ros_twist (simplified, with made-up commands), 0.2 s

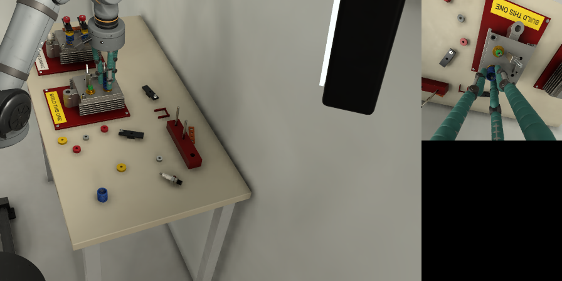R 512 222 953, 0 0 -100, -86 51 0, 24. Base. Camera 224 -830 1808, 40 59 -70, 89 -42 15

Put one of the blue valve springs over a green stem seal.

twist: {linear: {x: -0.002, y: 0.005, z: -0.006}, angular: {x: 0.00, y: 0.00, z: 0.00}}
gripper: {position: 0.017}
cmd_vel: {linear: {x: 0.000, y: 0.000}, angular: {z: 0.00}}
